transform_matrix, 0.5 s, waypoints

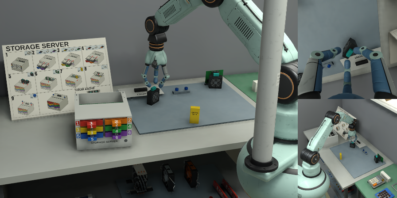R 597 -10 105, 0 0 -100, 97 24 0, 37, tips 0 -27 147, 23 13 147, -23 13 146. Base. Camera -543 1053 763, 67 -61 -43, -66 -75 2
matrix: -0.239 0.971 -0.003 0.597 0.971 0.239 0.004 -0.010 0.004 -0.002 -1.000 0.105; gripper: 0.037; thumb: 0.000 -0.027 0.147; index: 0.023 0.013 0.147; middle: -0.023 0.013 0.146
base: 0.000 0.000 0.000

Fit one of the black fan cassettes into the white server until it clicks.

matrix: -0.239 0.971 -0.002 0.602 0.971 0.239 0.003 -0.012 0.003 -0.001 -1.000 0.098; middle: -0.023 0.013 0.147
